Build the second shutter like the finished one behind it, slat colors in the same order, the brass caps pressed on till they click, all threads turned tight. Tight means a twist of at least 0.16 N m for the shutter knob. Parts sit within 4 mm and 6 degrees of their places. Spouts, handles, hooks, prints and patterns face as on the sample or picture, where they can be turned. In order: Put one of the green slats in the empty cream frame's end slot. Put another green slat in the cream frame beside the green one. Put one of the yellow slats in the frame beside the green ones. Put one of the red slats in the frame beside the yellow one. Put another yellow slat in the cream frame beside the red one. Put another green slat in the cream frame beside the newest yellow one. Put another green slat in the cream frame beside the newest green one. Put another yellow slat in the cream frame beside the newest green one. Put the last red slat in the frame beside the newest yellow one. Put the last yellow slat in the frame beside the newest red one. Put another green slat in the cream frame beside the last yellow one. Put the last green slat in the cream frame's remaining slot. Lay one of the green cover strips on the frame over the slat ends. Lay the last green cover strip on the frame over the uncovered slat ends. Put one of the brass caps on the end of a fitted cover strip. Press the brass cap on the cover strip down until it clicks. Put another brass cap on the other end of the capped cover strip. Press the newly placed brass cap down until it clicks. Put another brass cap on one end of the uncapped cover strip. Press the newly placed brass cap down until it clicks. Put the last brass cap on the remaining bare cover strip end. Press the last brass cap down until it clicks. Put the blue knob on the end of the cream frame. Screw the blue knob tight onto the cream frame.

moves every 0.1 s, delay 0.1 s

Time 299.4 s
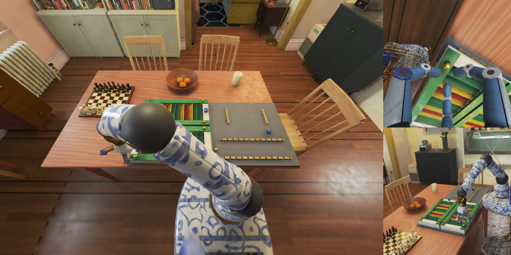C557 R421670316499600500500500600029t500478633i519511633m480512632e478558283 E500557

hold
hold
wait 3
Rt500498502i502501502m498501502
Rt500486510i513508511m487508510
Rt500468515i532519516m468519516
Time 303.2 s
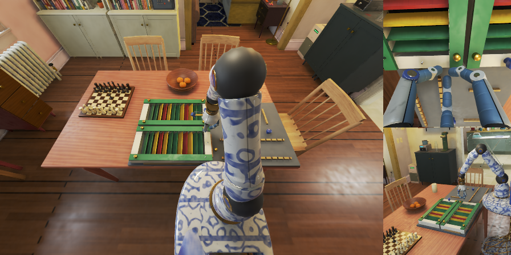C557 R522671357499600500553500585014t500481645i512507644m488507644e519546305 E500557

Rt500499501i505503502m495503502
hold
hold
B496498500
B486494500
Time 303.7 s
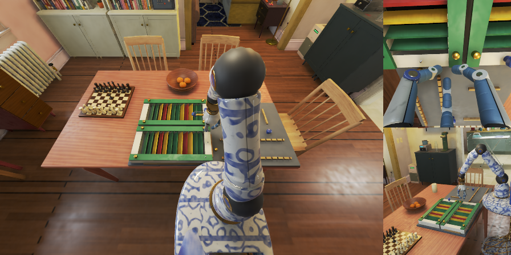C557 R523672357500600500553500585023t500480646i517510646m483509646e519546305 E500557

B473488500
B462483500
B458481500
B460482499
B467485499
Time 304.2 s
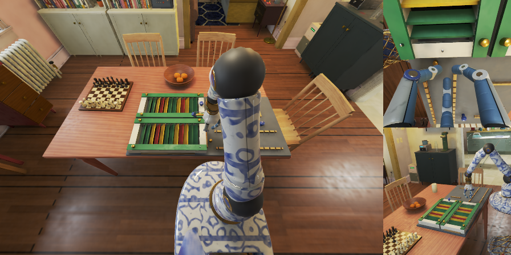C557 R523671358500600500553500585023t500480646i517510646m483510646e518546308 E500557

B479490500
R500500501
hold
hold
hold
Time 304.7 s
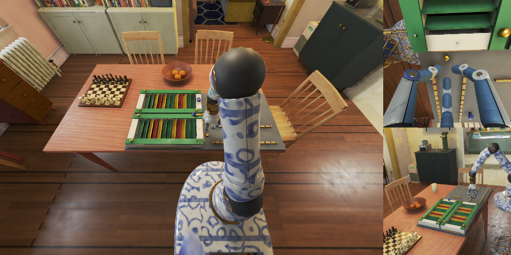C558 R523672357500600500553500585023t500480646i517510646m483510646e519546305 E500557

hold
hold
R500506500
R500512499
R500520498
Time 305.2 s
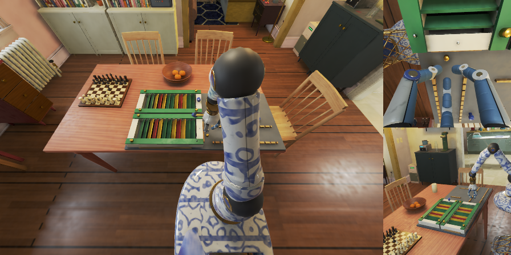C557 R523673357500600500553500585023t500480646i517510646m483510646e519547306 E500557

R499526498
R500523498
R500516498
hold
R500502500
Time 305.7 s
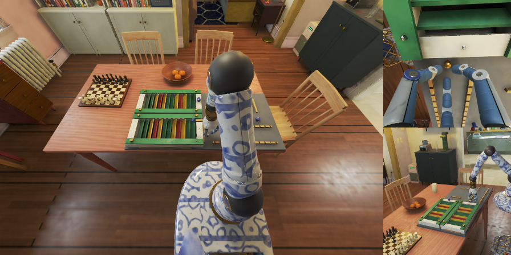C557 R523684356500600500553500585023t500480646i517510646m483510646e518552313 E500557

hold
hold
R500505500
R500510500501500501500
R500513501
R500514501
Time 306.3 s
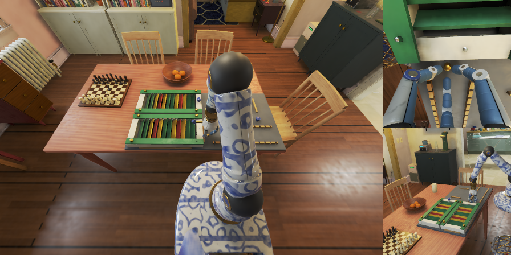C557 R523687357499600501553500585023t500480646i517510646m483510646e519553315 E500557

R500513500
R501510500
R500505500
hold
hold
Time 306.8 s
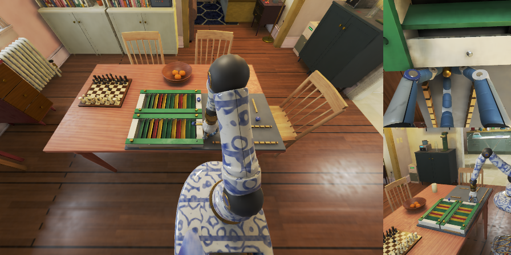C557 R523692357499600501553500585023t500480646i517510646m483510646e519557319 E500557

hold
Rt500504500i496498500m504498500
hold
Rt500504500i496498500m504498500
Rt500505500i496498500m504498500
Rt500499500i501500500m504497500
Rt500505497i493496496m507496496
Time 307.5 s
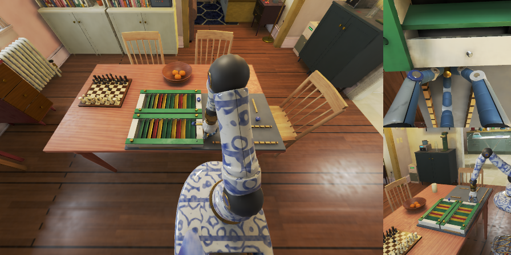C557 R523692357499600501553500585015t500485647i514508647m487508647e519557319 E500557

Rt500510494i486491491m513492491
Rt500511495i486492492m512493492
hold
Rm510494494
hold
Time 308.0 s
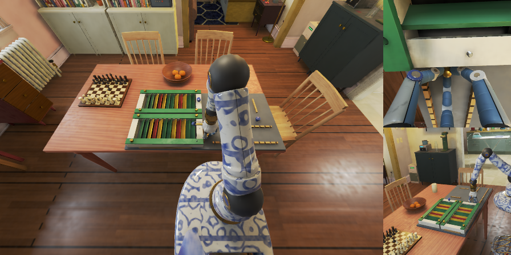C557 R523692357499600501553500585012t500485646i513508646m489506645e519557319 E500557

hold
Rt500505498i493496497m505497497
R500499500t500499500i500499500m501500500
R500500500i501500500m499500500
Rt500499500i502501500m499501500
R500501500t500498499m499501499
